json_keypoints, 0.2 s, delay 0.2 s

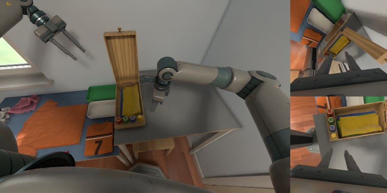R 468 29 161, 0 14 -99, 100 1 0, 49. L 602 460 351, -1 -57 -82, 90 -36 24, 53. Base. Head 10 52. Camera 131 16 676, 60 11 -79, 17 -98 0
{"right": {"points": [468.3, 12.2, 279.9, 433.7, 28.3, 161.0, 502.7, 28.7, 161.0]}, "left": {"points": [603.5, 528.3, 449.6, 635.0, 446.8, 359.5, 569.1, 473.5, 342.1]}, "base": [0.0, 0.0, 0.000], "head": [0.174, 0.907]}

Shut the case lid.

{"right": {"points": [486.6, -16.5, 289.8, 453.0, 4.7, 170.9, 524.5, -3.6, 171.1]}, "left": {"points": [637.1, 541.8, 461.9, 674.2, 445.2, 391.8, 606.2, 455.0, 377.4]}, "base": [-0.1, 0.1, 0.001], "head": [0.172, 0.907]}
